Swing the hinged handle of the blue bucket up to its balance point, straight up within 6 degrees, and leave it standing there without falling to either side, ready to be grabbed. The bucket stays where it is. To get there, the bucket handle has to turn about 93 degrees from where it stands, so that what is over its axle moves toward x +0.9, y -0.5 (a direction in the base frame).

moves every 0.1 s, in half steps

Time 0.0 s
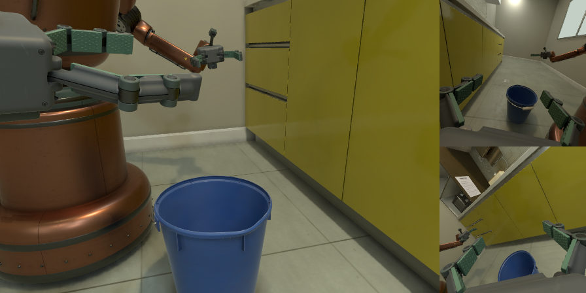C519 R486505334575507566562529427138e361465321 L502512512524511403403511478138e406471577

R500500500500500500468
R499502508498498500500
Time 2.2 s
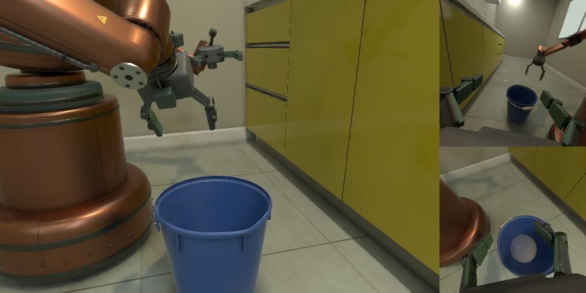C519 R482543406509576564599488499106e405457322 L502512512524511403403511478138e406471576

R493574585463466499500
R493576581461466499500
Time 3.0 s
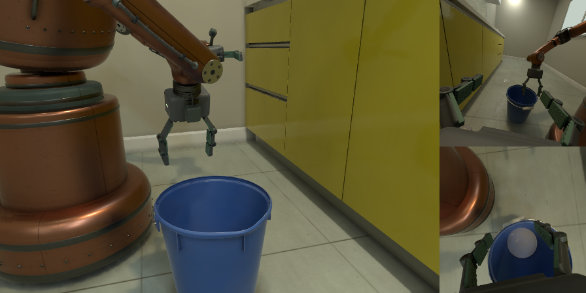C519 R480567429492595530592495539106e440459351 L502512512524511403403511478138e406471577

R495552540476480500500
R498532525484486499500
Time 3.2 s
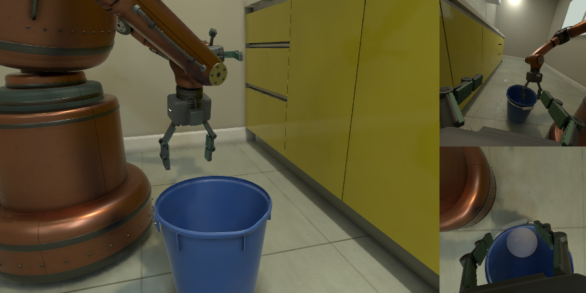C519 R479573434490597521589499546106e444460359 L502512512524511403403511478138e406471576

R498516513
R499506504
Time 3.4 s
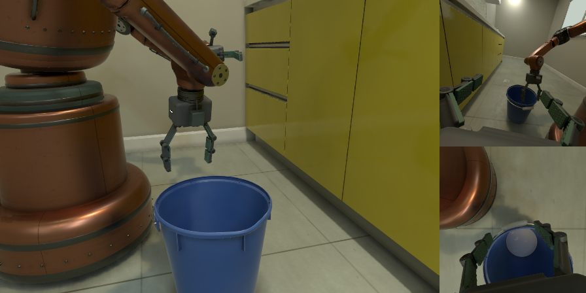C519 R479574435490598518588500548106e446461363 L502512512524511403403511478138e406471576

hold
hold
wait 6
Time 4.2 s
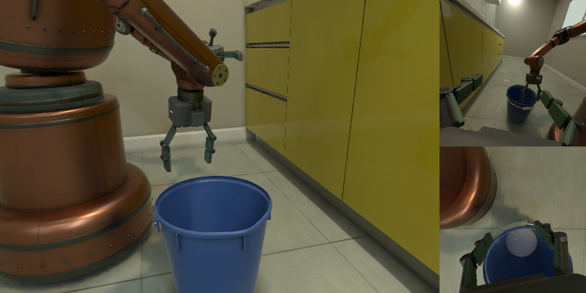C519 R479575435490598518588500548106e446461363 L502512512524511403403511478138e406471576

R499520504
R500542510
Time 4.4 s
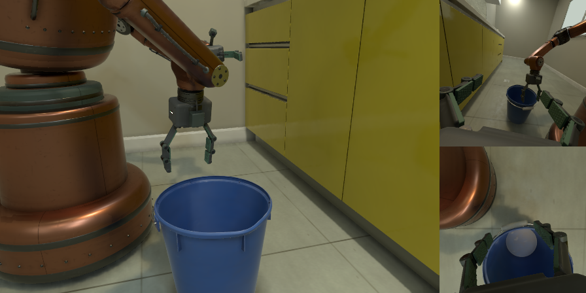C519 R479576435490598518588500548106e446461363 L502512512524511403403511478138e406471576

R499564514
R499570516
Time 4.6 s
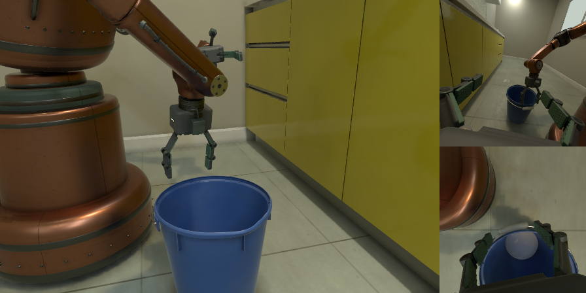C519 R479581436490598518588500548106e445464366 L502512512524511403403511478138e406471576

R496564513
R496554511
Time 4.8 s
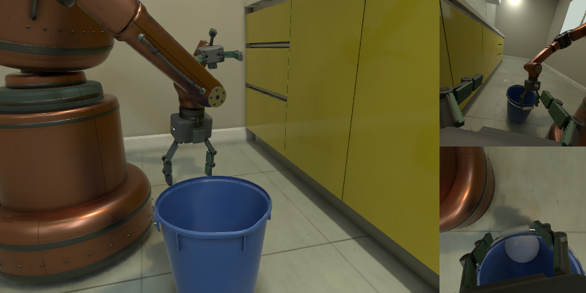C519 R479587437489598518588501548106e444468370 L502512512524511403403511478138e406471576

R497538507
R497524505
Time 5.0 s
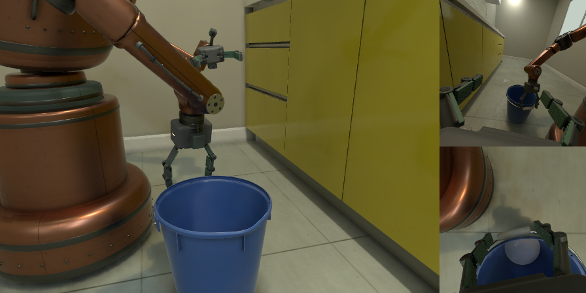C519 R478590438489598518588500548106e442471373 L502512512524511403403511478138e406471576

hold
hold
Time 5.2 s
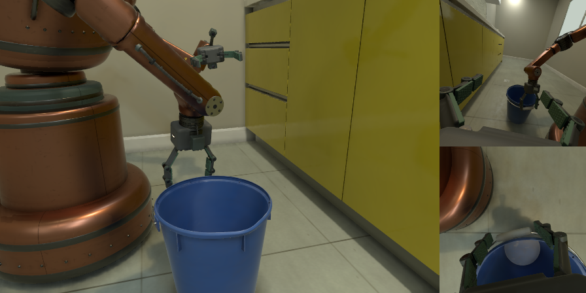C519 R478591438490598518588500548106e442472374 L502512512524511403403511478138e406471576

hold
R500500500500500498480
hold
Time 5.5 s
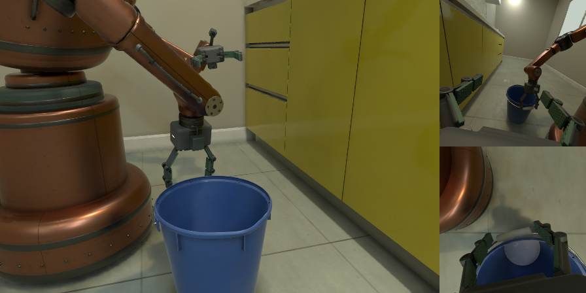C519 R478591438490598518588500548106e442472374 L502512512524511403403511478138e406471576

R500500500
hold
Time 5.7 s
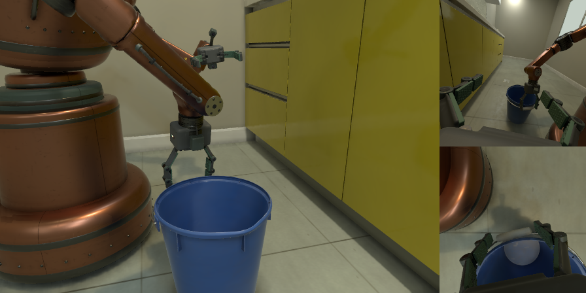C519 R478591438491598518588500548106e442472374 L502512512524511403403511478138e406471576

hold
hold
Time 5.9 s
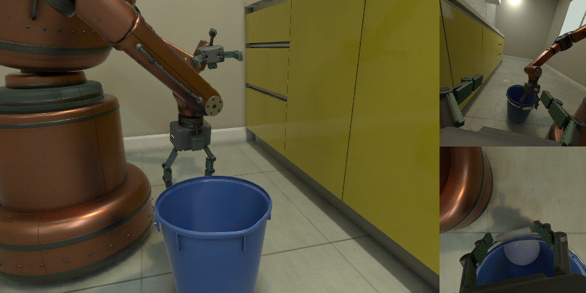C519 R478591438491598518588500548105e442472374 L502512512524511403403511478138e406471576

hold
hold
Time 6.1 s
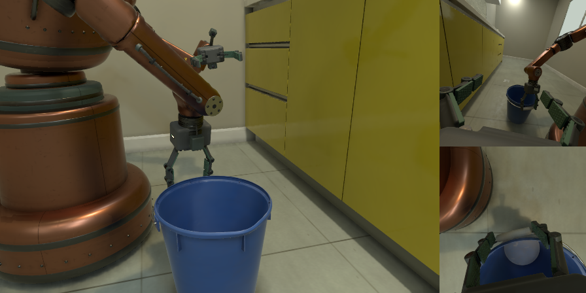C519 R478591438491598518588500548091e442472374 L502512512524511403403511478138e406471576

hold
hold
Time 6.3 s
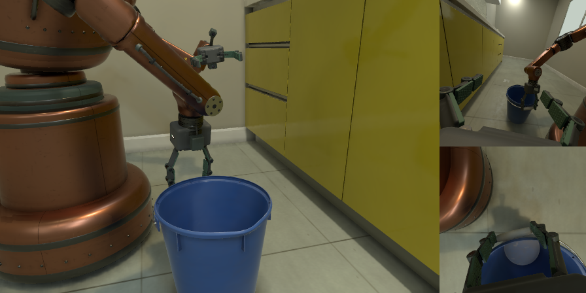C519 R478591438491598518588500548090e442472374 L502512512524511403403511478138e406471576

R500498500
R500490500
R500478500
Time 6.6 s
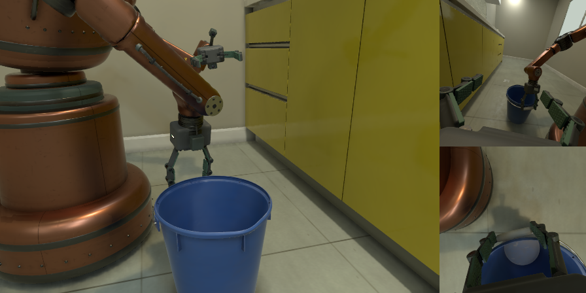C519 R478591438491598518588500548090e442472373 L502512512524511403403511478138e406471576

R502458498
R503438493502500502500
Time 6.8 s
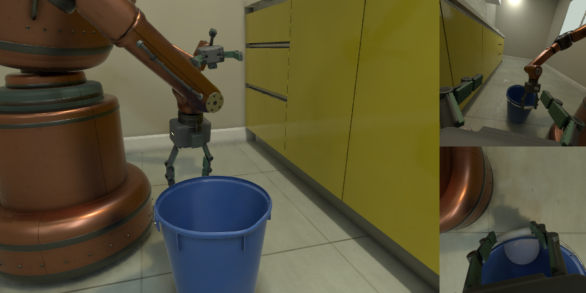C519 R478588438491598518588500548090e443470372 L502512512524511403403511478138e406471576

R507420484
R512406475
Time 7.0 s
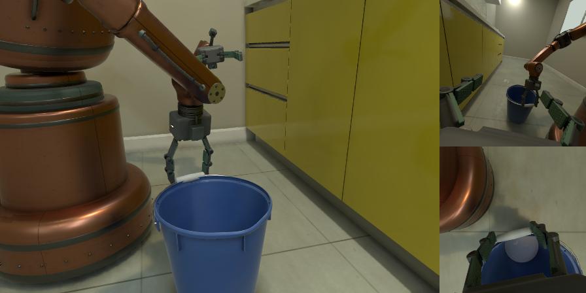C519 R479582437490598519588499548090e444466368 L502512512524511403403511478138e406471576

R520400464502500502500
R524398455502500502500
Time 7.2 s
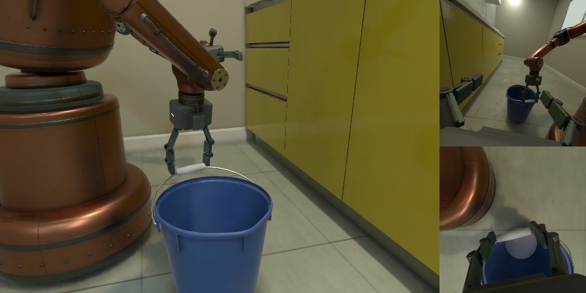C519 R480574435490598519588500548090e446461363 L502512512524511403403511478138e406471576

R530406444
R535414435502500502500
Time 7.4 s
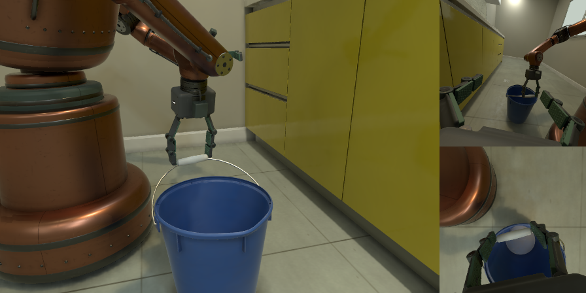C519 R482566431489597520588500548090e447456357 L502512512524511403403511478138e406471576

R538426430502500502500
R541438425502500502500
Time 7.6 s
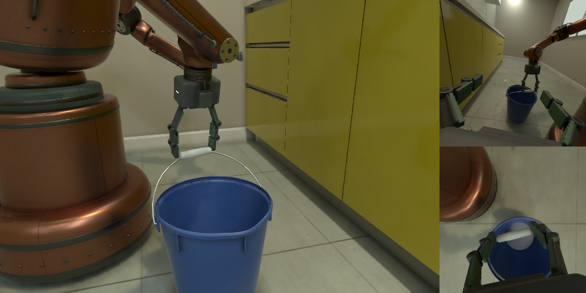C519 R484561427489597520588500548090e446452353 L502512512524511403403511478138e406471576

R541452425502500502500
R539462426
